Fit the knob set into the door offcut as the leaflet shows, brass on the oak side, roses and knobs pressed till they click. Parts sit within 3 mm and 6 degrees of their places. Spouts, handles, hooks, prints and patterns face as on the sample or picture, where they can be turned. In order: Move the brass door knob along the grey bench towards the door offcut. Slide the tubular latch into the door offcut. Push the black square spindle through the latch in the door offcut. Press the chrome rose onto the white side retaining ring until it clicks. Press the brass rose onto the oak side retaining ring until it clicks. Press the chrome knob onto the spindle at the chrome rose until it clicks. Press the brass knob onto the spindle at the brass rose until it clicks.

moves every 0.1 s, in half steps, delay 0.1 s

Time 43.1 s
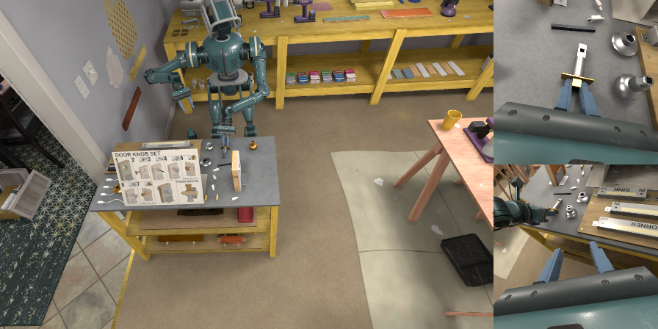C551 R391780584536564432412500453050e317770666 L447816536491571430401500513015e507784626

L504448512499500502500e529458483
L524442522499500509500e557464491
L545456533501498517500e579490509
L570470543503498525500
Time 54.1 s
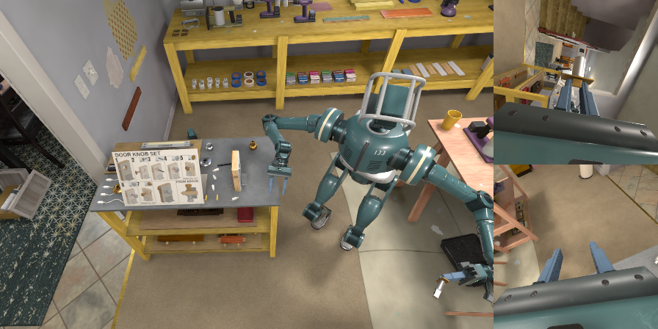C551 R515780426481564426403500525050e515770537 L665786327400500491500400500015e738781407

B504502496
B501501497
B500502494
B500504488
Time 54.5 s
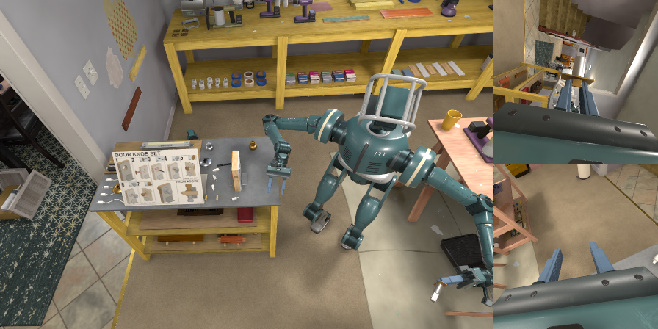C551 R514780426480564426403500526050e516770536 L662786325400500493500400500015e736781402

B501507483
B501509477
B501510471
B501512466
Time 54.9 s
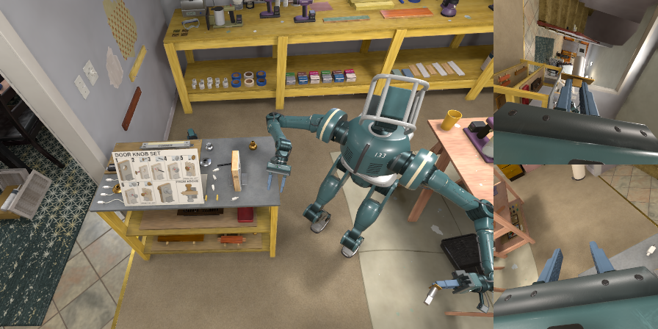C551 R513780431476564427405500532050e521770540 L656786321400500498500400500015e734781396

B502514461
B502516456
B502517451
B502518447
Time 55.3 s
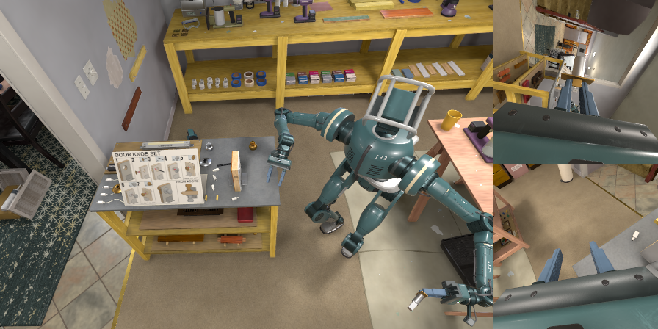C551 R513780442467564431410500543050e533770549 L640786315401500511500400500015e727781380

B503520443
B503522438
B503523434
B503524431
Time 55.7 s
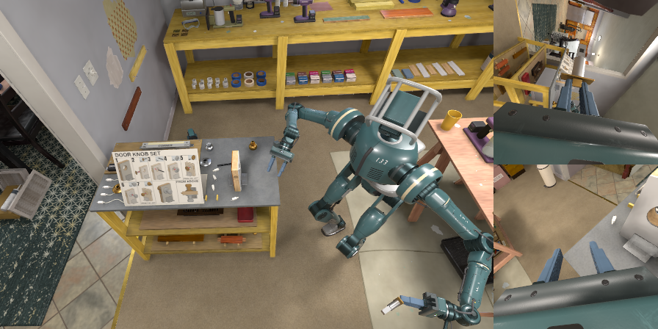C551 R515780460454564439421500561050e559770561 L614786310405500531500400499015e711781353

B504525428
B504527425
B504528423
B504528420
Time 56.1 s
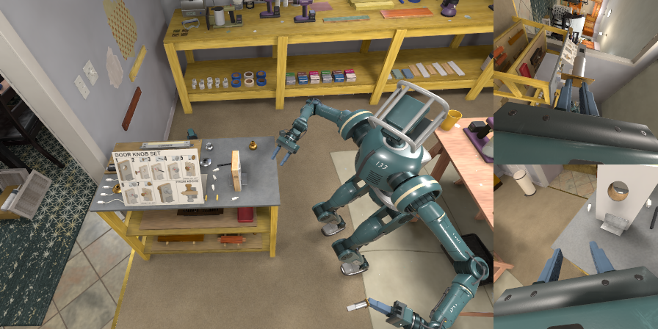C551 R520780476443564449434500575050e579770567 L587786310413500549500400499015e694781336

B505528418
B505529417
B504530416
B504530415
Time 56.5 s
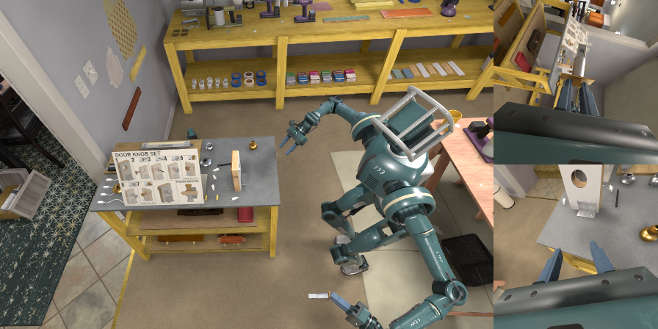C551 R531780495432564465455500589050e611770568 L555786317428500569500400499015e665781316

B505530415
B505530415
B505529415
B505529416
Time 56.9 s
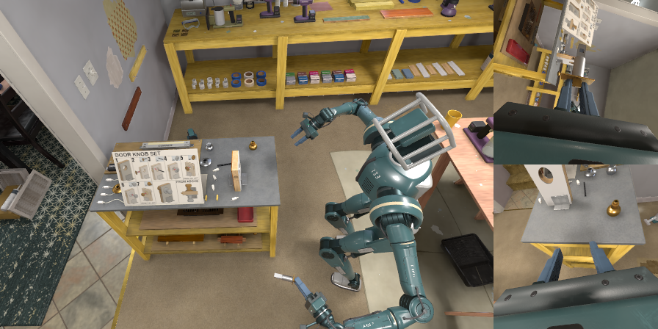C551 R548780511425564484480500598050e643770561 L524786333448500586500400499015e631781303

B504529417
B504529419
B504528421
B504527423
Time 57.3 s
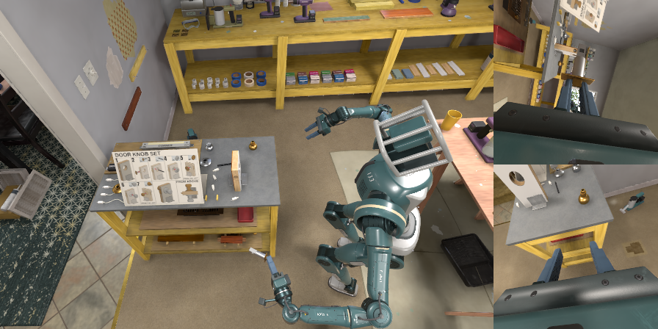C551 R567780522423564503505500600050e672770546 L500785355471500596500400500015e595781300

B504526425
B504525428
B503524431
B503523435
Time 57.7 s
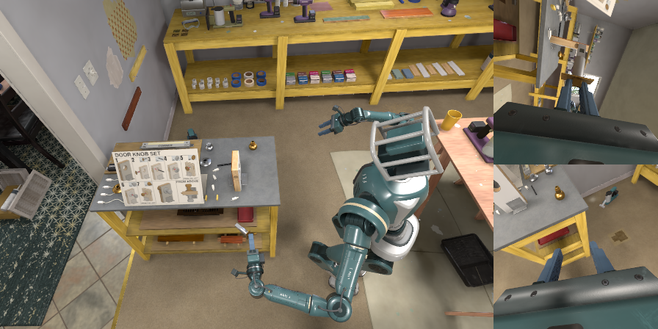C551 R586780527426564520527500596050e694770527 L483786380494500600500400500015e563781305

B503522439
B503520443
B502518447
B502517452
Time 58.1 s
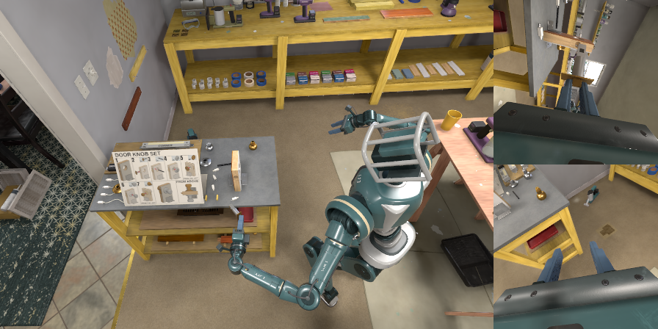C551 R603780529432564535546500589050e711770503 L473786405514500599500400500015e533781317

B502515457
B502514462
B501512467
B501510472
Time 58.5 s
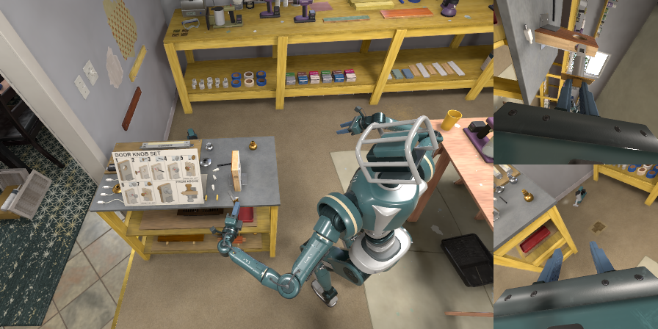C551 R613780528436564542555500583050e716770492 L470786419524500597500400500015e521781324

B501507478
B500506483
B500504489
B500502494
